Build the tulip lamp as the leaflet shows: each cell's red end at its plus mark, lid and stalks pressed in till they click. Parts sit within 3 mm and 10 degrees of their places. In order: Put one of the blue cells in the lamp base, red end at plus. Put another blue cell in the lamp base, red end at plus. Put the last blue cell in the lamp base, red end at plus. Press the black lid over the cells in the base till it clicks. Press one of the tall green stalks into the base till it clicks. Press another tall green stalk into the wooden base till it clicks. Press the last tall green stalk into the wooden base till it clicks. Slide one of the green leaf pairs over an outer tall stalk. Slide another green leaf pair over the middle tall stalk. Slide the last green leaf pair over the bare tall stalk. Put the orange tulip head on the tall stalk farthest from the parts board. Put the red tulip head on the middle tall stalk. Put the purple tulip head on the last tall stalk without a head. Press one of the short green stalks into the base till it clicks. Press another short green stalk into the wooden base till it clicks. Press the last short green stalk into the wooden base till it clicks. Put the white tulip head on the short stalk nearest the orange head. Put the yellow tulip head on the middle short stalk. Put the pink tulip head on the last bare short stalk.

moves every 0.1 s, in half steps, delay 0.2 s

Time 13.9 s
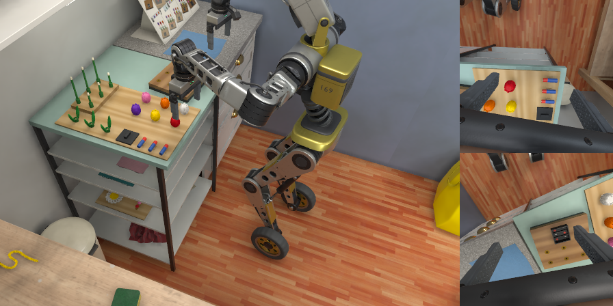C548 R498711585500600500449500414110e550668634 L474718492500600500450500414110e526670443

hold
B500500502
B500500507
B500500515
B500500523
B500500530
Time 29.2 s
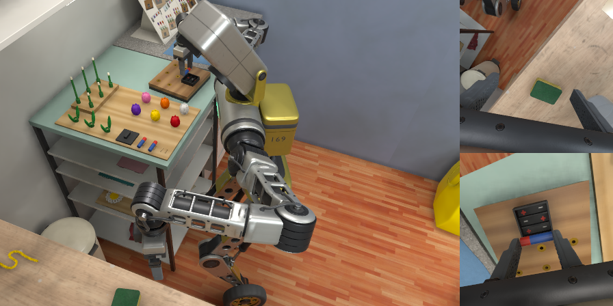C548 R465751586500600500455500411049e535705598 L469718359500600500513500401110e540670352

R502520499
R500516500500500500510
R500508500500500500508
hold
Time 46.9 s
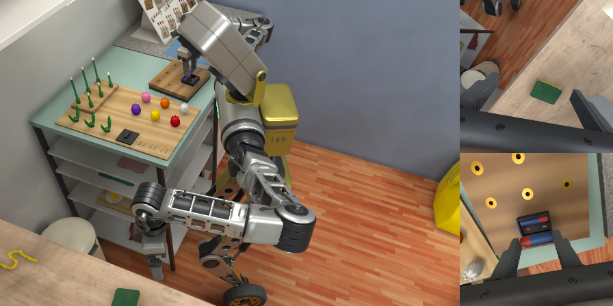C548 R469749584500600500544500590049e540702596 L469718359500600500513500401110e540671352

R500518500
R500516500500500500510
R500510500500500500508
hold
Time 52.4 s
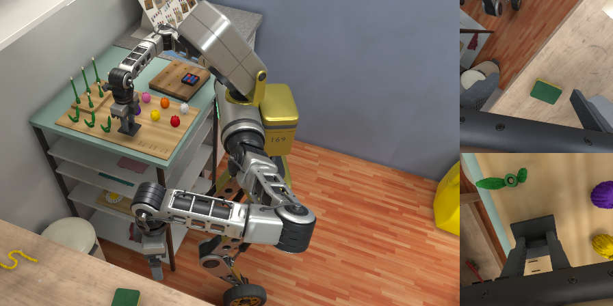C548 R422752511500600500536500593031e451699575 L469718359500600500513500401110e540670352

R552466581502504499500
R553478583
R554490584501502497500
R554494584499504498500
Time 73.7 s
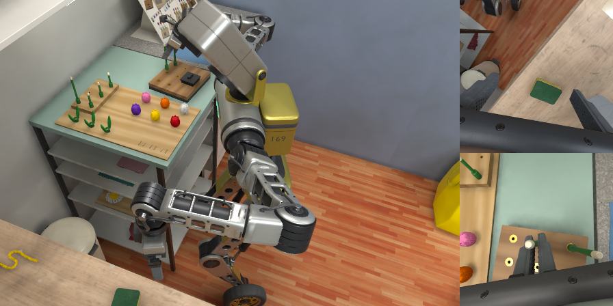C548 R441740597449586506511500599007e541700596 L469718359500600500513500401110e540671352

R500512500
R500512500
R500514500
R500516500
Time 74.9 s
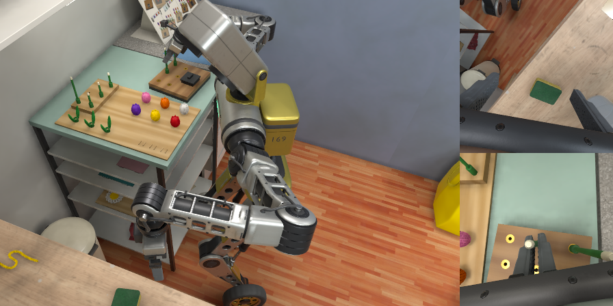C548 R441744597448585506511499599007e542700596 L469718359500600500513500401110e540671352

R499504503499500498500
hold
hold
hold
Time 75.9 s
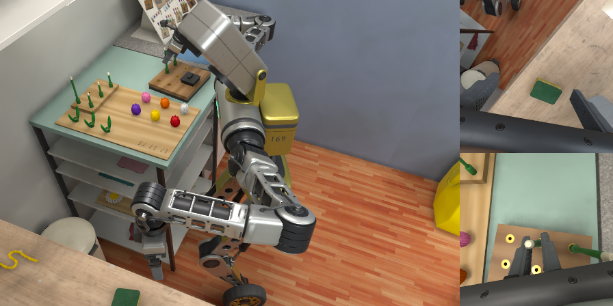C548 R441745597449586506512500599030e541700596 L469718359500600500513500401110e540671352

hold
hold
R504490500
R511480500
R516474498
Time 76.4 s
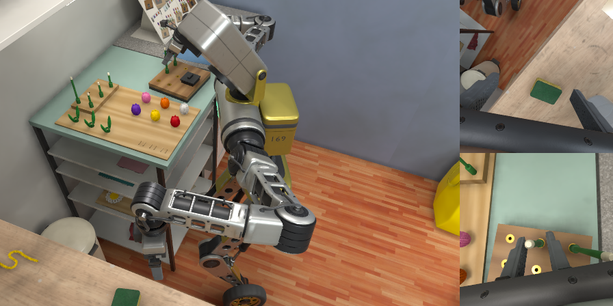C548 R441744597449586506511500599030e542700595 L469718359500600500513500401110e540671352

R518466497
R517446494
R510430488e494500502
R480430476
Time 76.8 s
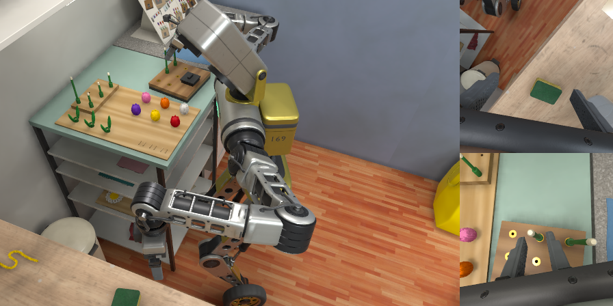C548 R446733596449586506511500599030e545699594 L469718359500600500513500401110e540671352

R447440462
R426466451
R416490442
R411502442
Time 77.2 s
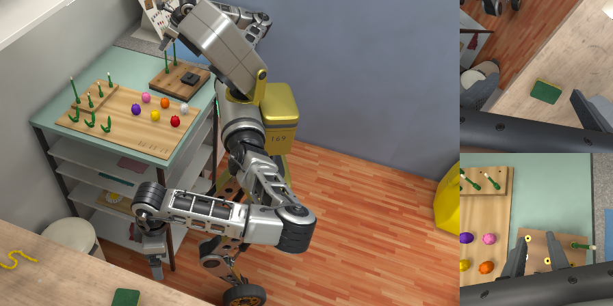C548 R433722587449586506511500599030e531697600 L469718359500600500513500401110e540670352

R411506442500498500500
R413506441
R413508441
R413510441
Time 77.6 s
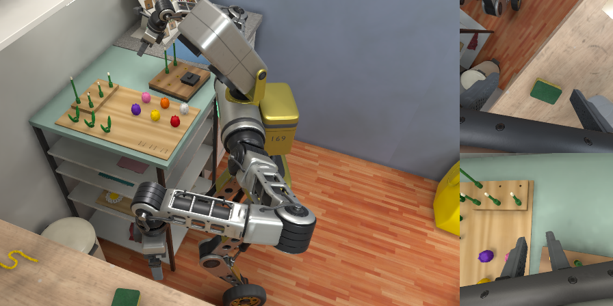C548 R416723576449586505511500599030e506696603 L469718359500600500513500401110e540670352

R413514441
R413516441
R415518440501498502500e407510465
R416520442e413506458
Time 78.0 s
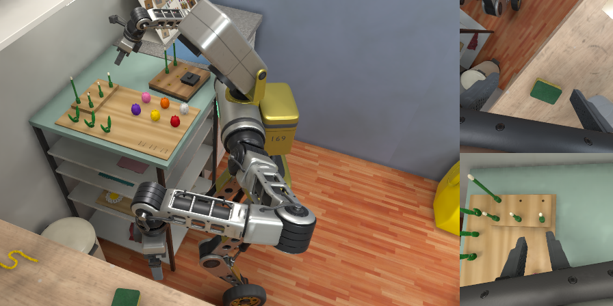C548 R397726563449586505511500599030e482699598 L469718359500600500513500401110e540670352

R414520443e418504452
R414522443e418508443
R419522445
R436518456
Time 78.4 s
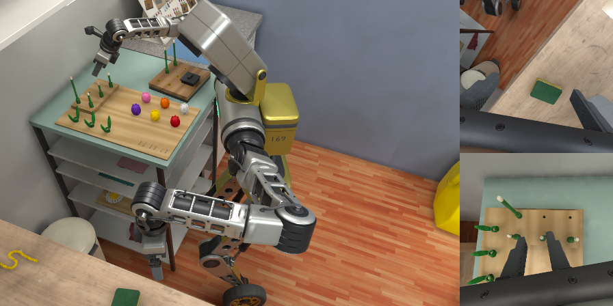C548 R377731550449586505510500600030e463701587 L469718359500600500513500401110e540671352

R454514470
R475506486
R492502497
hold
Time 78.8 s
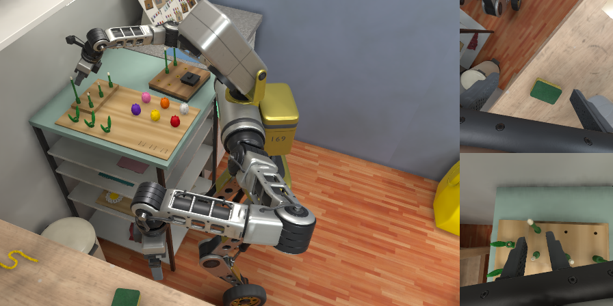C548 R367734542449586505510500600030e454702578 L469718359500600500513500401110e540671352

hold
R492514501
R482528503
R476538505
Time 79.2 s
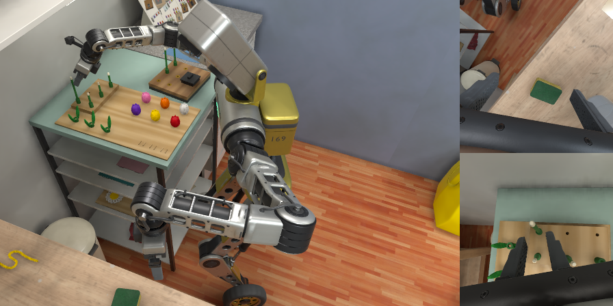C548 R365736542449586505510500600030e453702578 L469718359500600500513500401110e540671352

R475540503
R479538502
R483530500
R490516502
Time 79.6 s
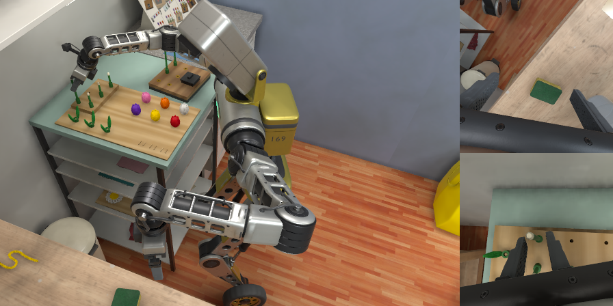C548 R361744543449586505510500600030e451705576 L469718359500600500513500401110e540671352

hold
hold
R502500499500498500470
R500500500
hold
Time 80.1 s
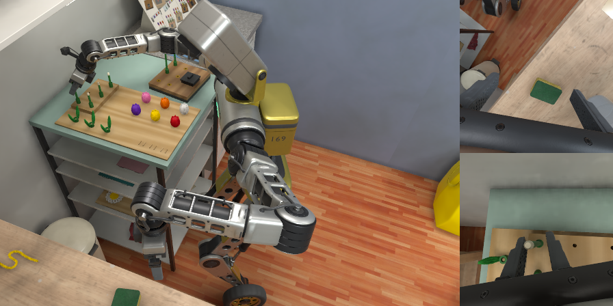C548 R360746543449586505509500600025e451706575 L469718359500600500513500401110e540671352

hold
hold
hold
R500492500
R500484500
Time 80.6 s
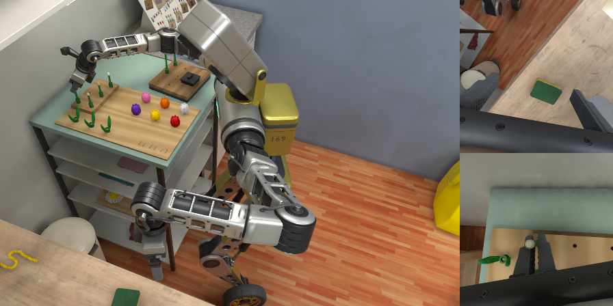C548 R360746543449586505509500600007e451706575 L469718359500600500513500401110e540671352

R500476500
R503470501
R515458507
R530444516
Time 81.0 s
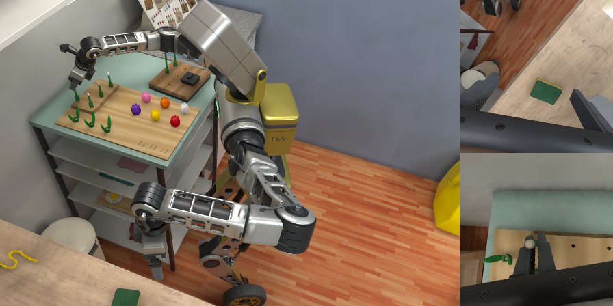C548 R360740543449586505509500600007e451704575 L469718359500600500513500401110e540671352

R549434526500502500500
R562430534
R571434539
R576442542
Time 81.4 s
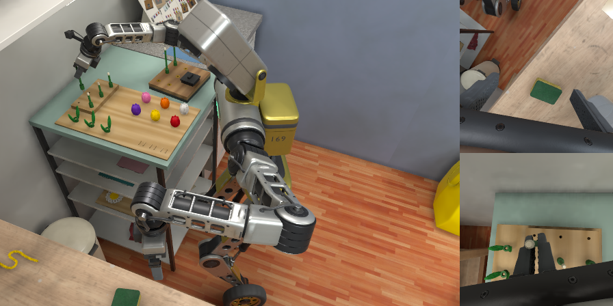C548 R372725550448585505510500600007e457700582 L469718359500600500513500401110e540671352

R584470545
R589500549
R592518550499502498500
R591526549
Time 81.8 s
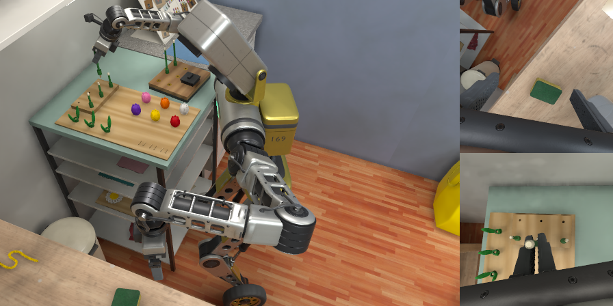C548 R388720558448585505510500600007e472698594 L469718359500600500513500401110e540671352

R591532549
R591534549
R589536547
R588538546e619490510
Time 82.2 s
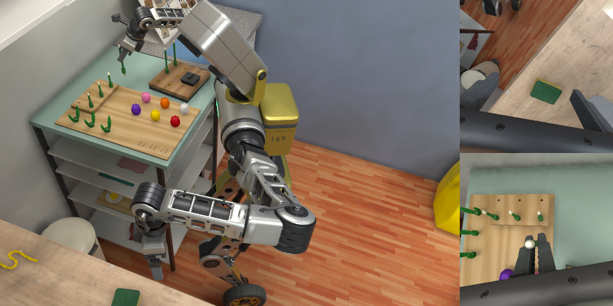C548 R411727570448585506511500599007e497697602 L469718359500600500513500401110e540671352

R586538546
R584538545500502500500
R567536534
R545530523
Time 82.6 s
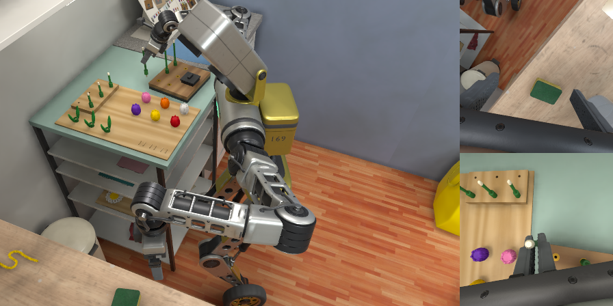C548 R428734579448585506511500599007e523695602 L469718359500600500513500401110e540671352

R522518513
hold
hold
hold
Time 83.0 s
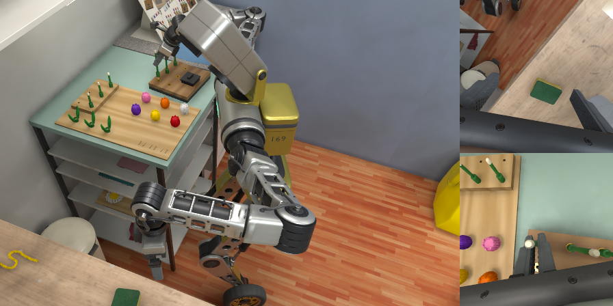C548 R434739583449586506511500599007e531694599 L469718359500600500513500401110e540671352

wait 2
R500504500
R500508500
R500510500
R500510500
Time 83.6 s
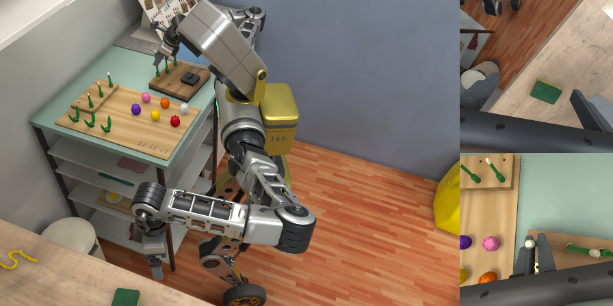C548 R434739582449586506511500599007e531693600 L469718359500600500513500401110e540671352

R502512499
R502512499
R500512500
R500514500
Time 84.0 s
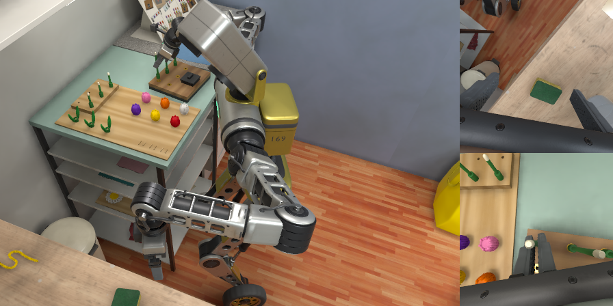C548 R434741582448585506511500599007e531693599 L469718359500600500513500401110e540671352

R500516500
R500514500
R500518500e494508500
R498522501
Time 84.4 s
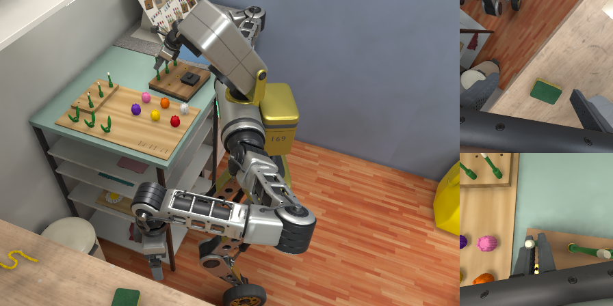C548 R434743582448585506511500599007e532693599 L469718359500600500513500401110e540671352

R498524501
R498520501
R500522500
hold
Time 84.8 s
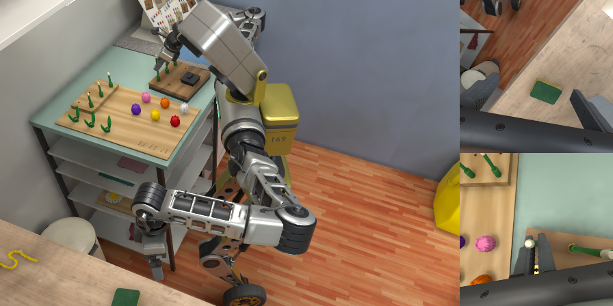C548 R434744582448585506511499599007e531694599 L469718359500600500513500401110e540671352

hold
R500510500
R500502500499500496523
R500500500
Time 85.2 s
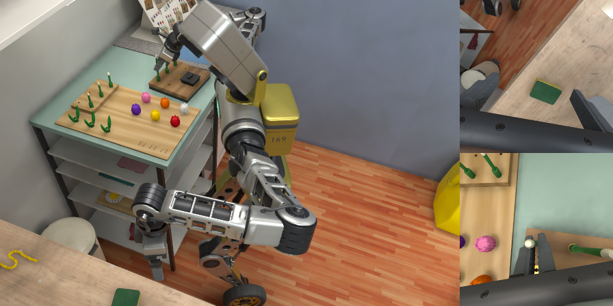C548 R434744582447585507511499599007e532694599 L469718359500600500513500401110e540671352

hold
hold
hold
hold
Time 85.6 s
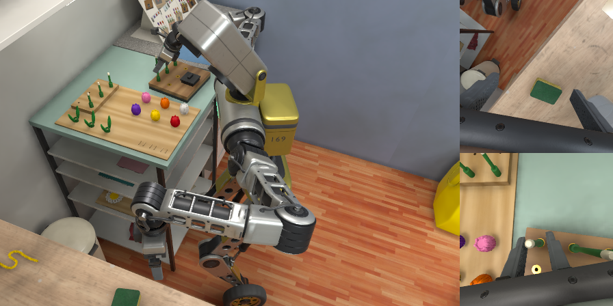C548 R434744582449586506511500599030e531694600 L469718359500600500513500401110e540671352

R504492500
R510482498
R516472498
R518466497
R517446494499498498500
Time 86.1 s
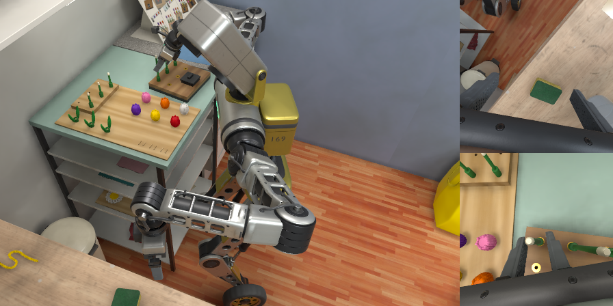C548 R436741582449586506511500599030e534694599 L469718359500600500513500401110e540671352

R510430488499494496500
R486430475500486494500e454508515
R459444460499476492500
R440472450499470487500
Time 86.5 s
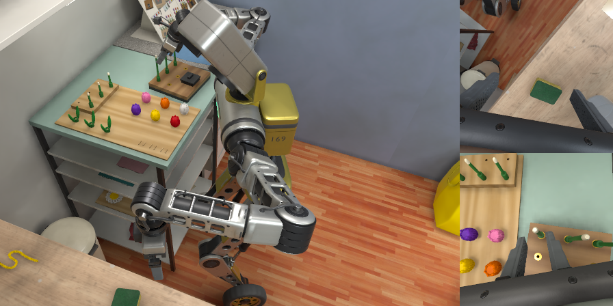C548 R437727579450587503506500600030e531694600 L469718359500600500513500401110e540671352

R434498446501468487497
R434510444501468487500
R434512446502468489500
R434514446504468488500
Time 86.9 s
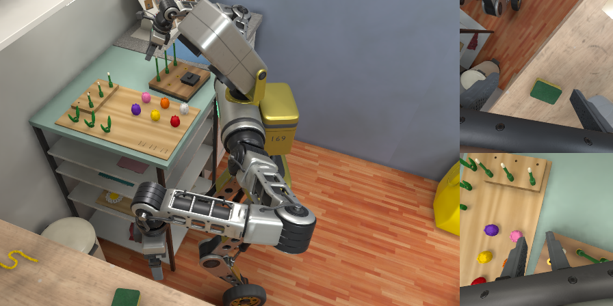C548 R425724569458591494485500599027e507695603 L469718359500600500513500401110e540671351

R436516445504468488500
R435516448505466490500
R435516448506466489497
R437518447506468489500
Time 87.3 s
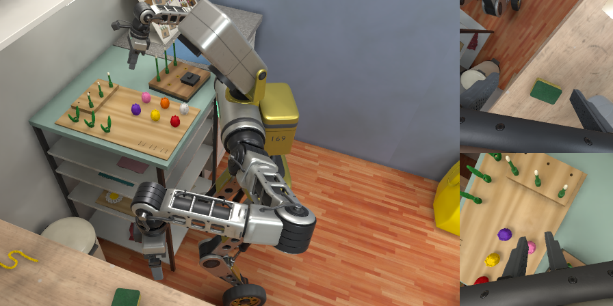C548 R409727556472595486458500591027e483699598 L469718359500600500513500401110e540671351

R435520448507468491500
R436522450509468490500e415500440
R436522450510468492500
R436522450510468492500
